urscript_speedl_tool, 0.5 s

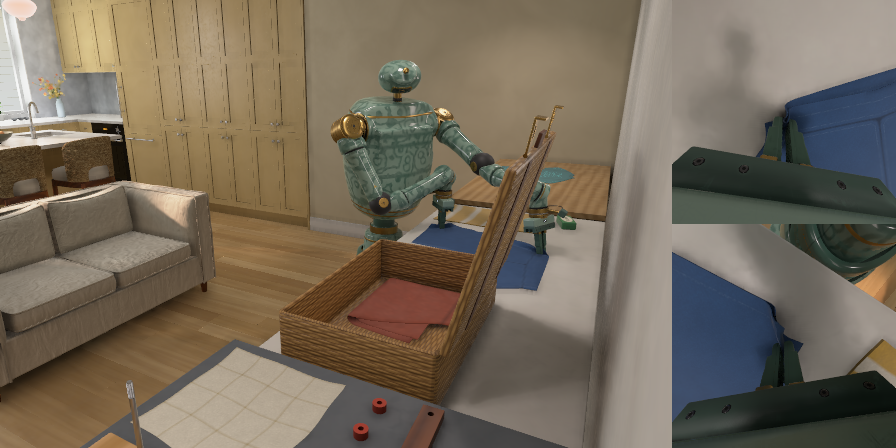R 431 610 1901, -1 100 1, -19 -1 98, 4. L 718 608 1590, 11 98 -17, -86 1 -52, 7. Base. Camera 1405, 0 30 95, 100 1 0

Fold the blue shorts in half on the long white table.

speedl(in_tool([-0.001, 0.000, -0.001, 0.01, 0.00, 0.00]), a=5) # right
rq_move(251) # right
speedl(in_tool([0.003, -0.002, -0.006, 0.01, 0.00, 0.00]), a=5) # left
rq_move(237) # left
set_base([0.000, 0.000, 0.000])
